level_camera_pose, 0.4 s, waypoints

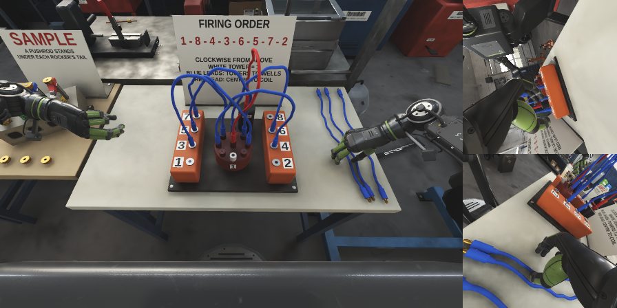R 381 549 330, 0 100 1, -100 0 2, 40, tips 15 19 124, 24 75 126, 6 75 125, -10 40 66, -21 39 60. L -340 427 379, 67 50 55, -64 0 77, 40, tips 15 -19 125, 24 -74 125, 6 -74 126, -10 -40 66, -22 -40 59. Base. Head 0 57. Camera 1428, 0 84 54, 100 0 0
R595637332500600501400500502040t500500500i500500500m500500500r500500500l500500500 L415607345567550555436500577040t500500500i500500500m500500500r500500500l500500500 B500500500 E500500

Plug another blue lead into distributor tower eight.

R588637330500600501400500502040t500499500r500500499
